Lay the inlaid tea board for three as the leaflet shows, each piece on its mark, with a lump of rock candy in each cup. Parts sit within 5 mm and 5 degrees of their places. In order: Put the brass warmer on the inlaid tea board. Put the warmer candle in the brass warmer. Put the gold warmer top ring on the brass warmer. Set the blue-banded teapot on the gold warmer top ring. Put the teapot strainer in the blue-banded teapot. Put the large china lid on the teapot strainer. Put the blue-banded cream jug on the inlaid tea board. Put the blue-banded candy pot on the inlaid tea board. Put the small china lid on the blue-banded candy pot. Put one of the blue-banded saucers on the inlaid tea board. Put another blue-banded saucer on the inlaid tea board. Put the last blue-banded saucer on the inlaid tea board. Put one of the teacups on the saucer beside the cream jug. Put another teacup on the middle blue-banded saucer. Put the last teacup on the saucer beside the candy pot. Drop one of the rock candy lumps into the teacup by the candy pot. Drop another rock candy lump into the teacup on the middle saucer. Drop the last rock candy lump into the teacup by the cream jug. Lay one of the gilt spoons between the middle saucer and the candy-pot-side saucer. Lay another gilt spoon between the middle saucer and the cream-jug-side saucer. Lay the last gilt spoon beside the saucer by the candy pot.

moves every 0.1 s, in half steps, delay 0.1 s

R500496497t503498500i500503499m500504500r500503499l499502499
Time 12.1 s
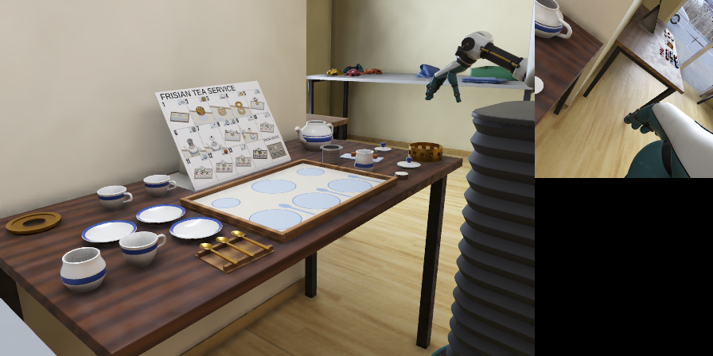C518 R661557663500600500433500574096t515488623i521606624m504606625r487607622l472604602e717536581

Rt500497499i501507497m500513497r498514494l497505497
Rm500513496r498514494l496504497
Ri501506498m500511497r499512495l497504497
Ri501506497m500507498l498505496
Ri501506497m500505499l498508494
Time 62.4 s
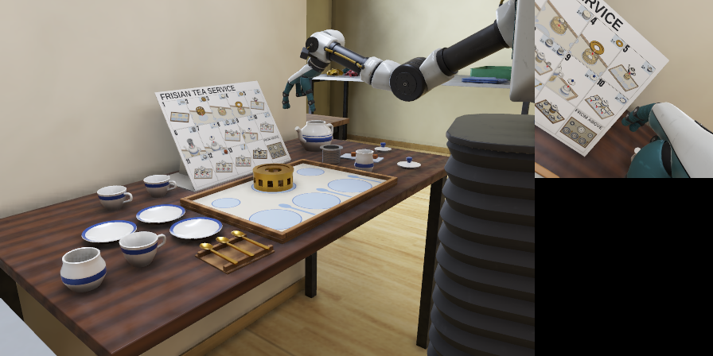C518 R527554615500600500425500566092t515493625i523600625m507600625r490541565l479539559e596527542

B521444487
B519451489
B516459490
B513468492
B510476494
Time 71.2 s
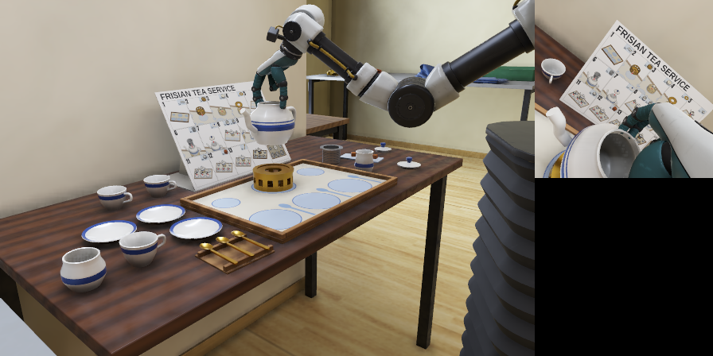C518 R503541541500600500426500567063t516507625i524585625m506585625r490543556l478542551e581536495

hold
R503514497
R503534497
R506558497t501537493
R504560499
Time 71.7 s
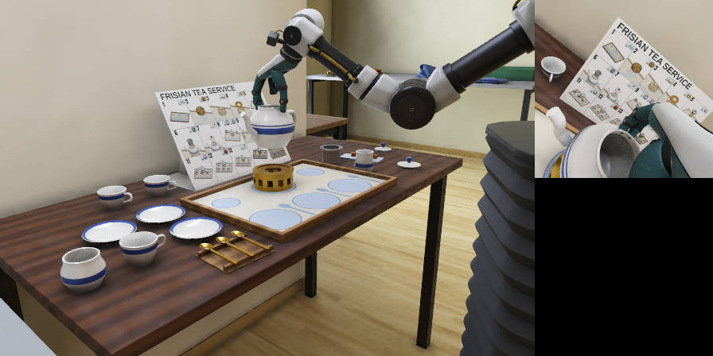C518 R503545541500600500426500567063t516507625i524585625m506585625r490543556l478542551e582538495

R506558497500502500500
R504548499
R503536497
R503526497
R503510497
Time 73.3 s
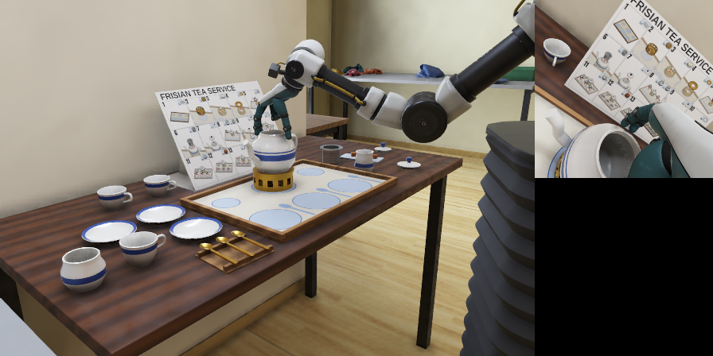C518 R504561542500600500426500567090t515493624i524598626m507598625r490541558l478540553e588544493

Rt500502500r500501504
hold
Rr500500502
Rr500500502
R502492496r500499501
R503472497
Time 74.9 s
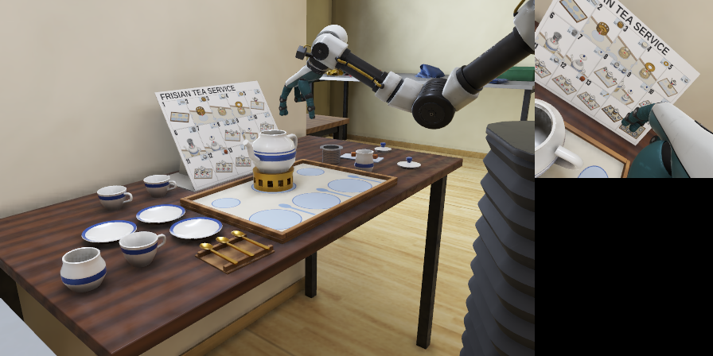C518 R523552570500600500428500570090t515494624i523600625m507599625r490540566l479540559e604540518

R571498595
R570500594500504500500
R569504592501504501500
R567518588501504501500
R565532585
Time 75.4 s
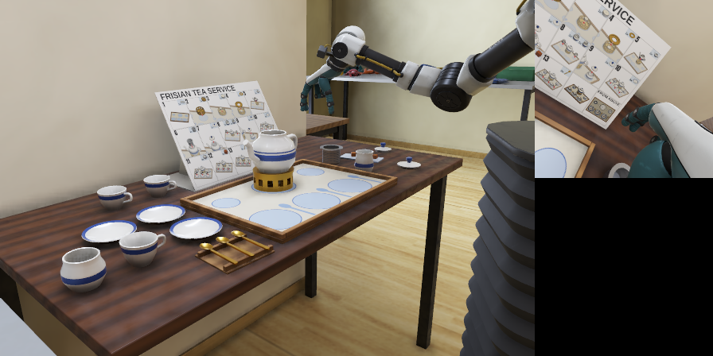C518 R540553593500600499430501572090t515494624i523600625m507599625r490540566l479540559e620532532

R554552571500504500500
R541566552
R525572529
R514564514503502500500
R506538503
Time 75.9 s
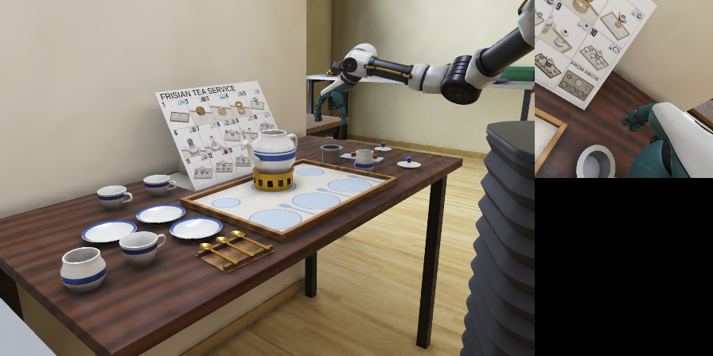C518 R552567609500600499432501573090t515494624i523600625m507599625r490540566l479540559e626529536

R503514497
hold
R502496496
hold
R503508497
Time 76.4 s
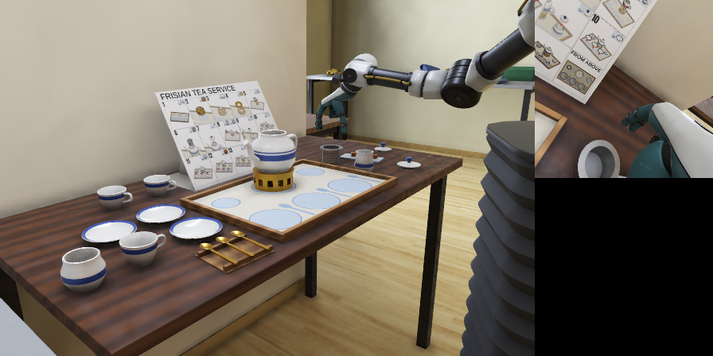C518 R552572610500600500433500574090t515494624i523600625m507599625r490540566l479540559e626531534

R503530497
R504552496
R502558496
R503552497500500500500
R502542496
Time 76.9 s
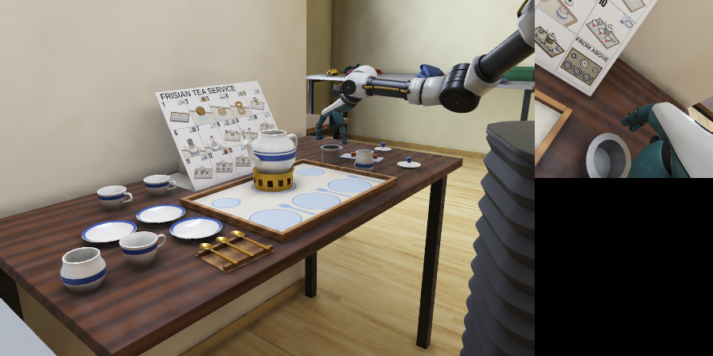C518 R552582610500600500433500574090t515494624i523600625m507599625r490540566l479540559e624533532

R503526497
R502510496
hold
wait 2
Rt500505500i500495500m500495500
hold
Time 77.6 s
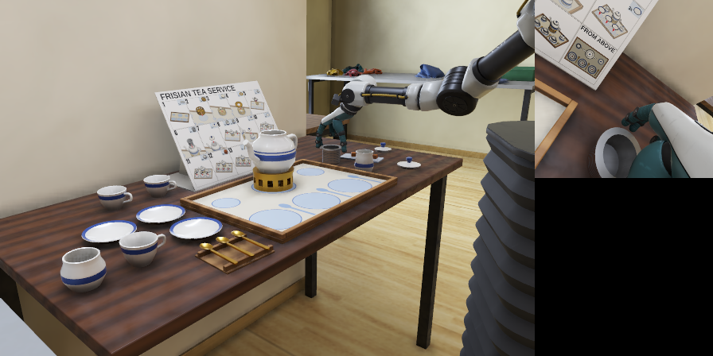C518 R552588609500600500433500574090t515494624i523600625m507599625r490540566l479540559e622535531

Rt500505500i500496500m500495500
Rt500505500i500496500m500495500
Rt500505500i500496500m500495500
R503496497t500505500i500496500m500495500
Rt500505500i501496500m500495500
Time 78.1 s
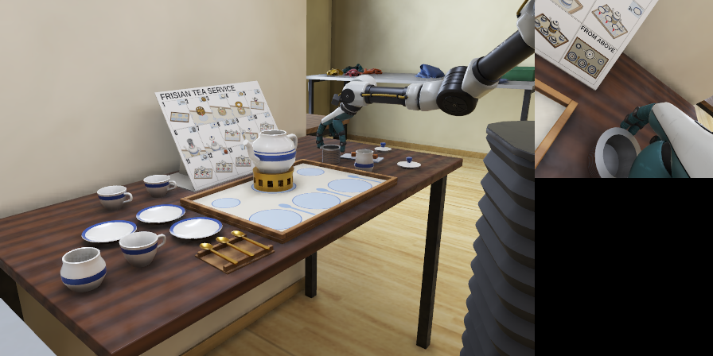C518 R552588610500600500433500574074t515502624i523592626m507592625r490540566l479540559e622535531

Rt500501500i501496500m499500500
Ri501500500
Rt500507500i499498500m500497500
Rt500514500i499495500m500493499r500500497l500500497
Rt501518499i499492500m500491499
Rr500500497
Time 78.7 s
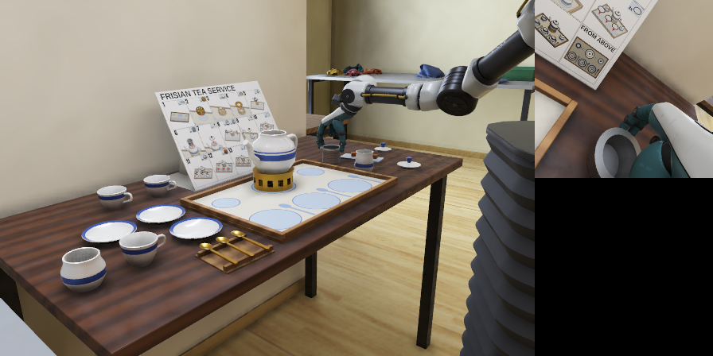C518 R552588610500600500433500574070t515505624i524590625m506590625r490540565l479540559e622535531

R502492496t501518499i500491500m500490499r500500497l501501498
R502478496l501501498
R501458499r500500497l501501498
R501434499r500501497l500500498
R502414496500498500500
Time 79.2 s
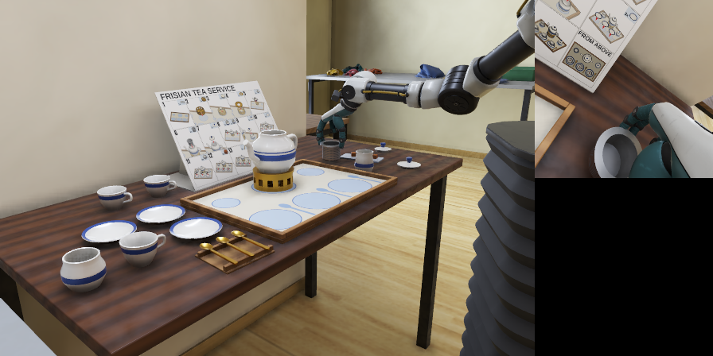C518 R552583610500600500433500574063t515508624i524588625m506585625r490540560l479541554e623534531

R502394496t501516499i499490500m500493499r500501498l500500498
R500382494500498500500
R493380484500498500500
R485382473500496500500r500501498l500501499
R471396455
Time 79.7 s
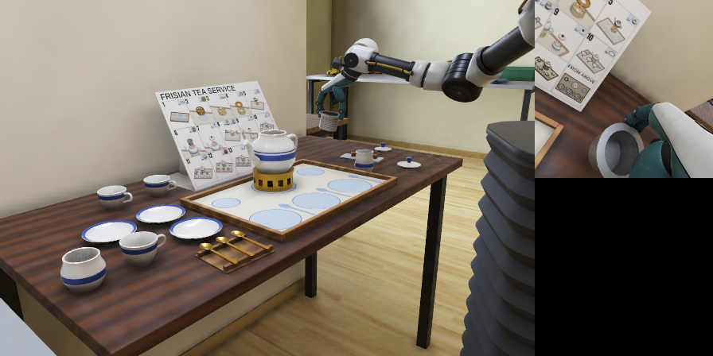C518 R551558608500600500432500573061t515509624i524586625m506584625r490541557l479541552e627527537

R459408440499496501500
R448432422
R440452411500496500500
R436472404
R434486402500496500500
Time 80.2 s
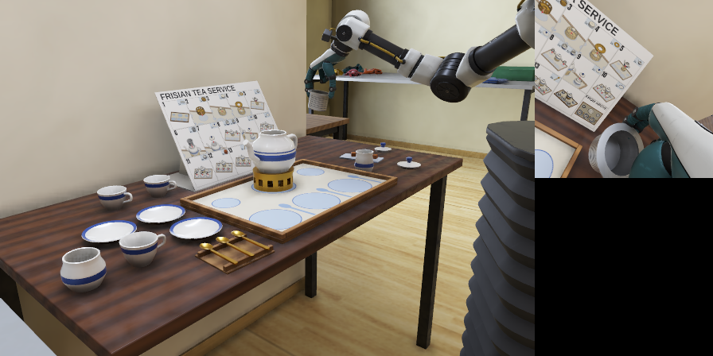C518 R540541592500600500429500571061t515509624i524586625m506584625r490542556l478542551e619527535

R433492404
R433496404499496499500
R433496401
R433496401500496500500
R434496402
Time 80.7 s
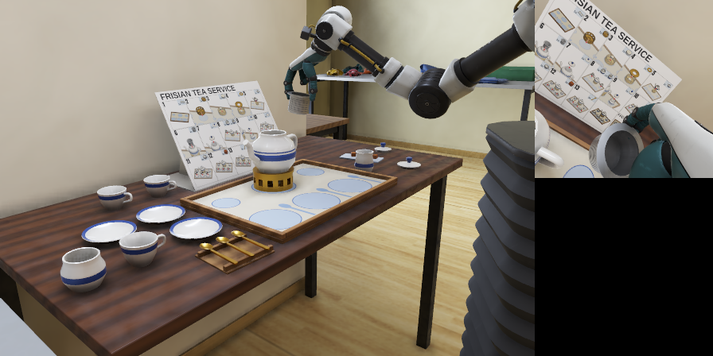C518 R523541569500600500428500569061t515509624i524586625m506584625r490542556l478542551e602535521

R434496402500496500500
R437496408
R440496414500496500500
R451496425
R459496437
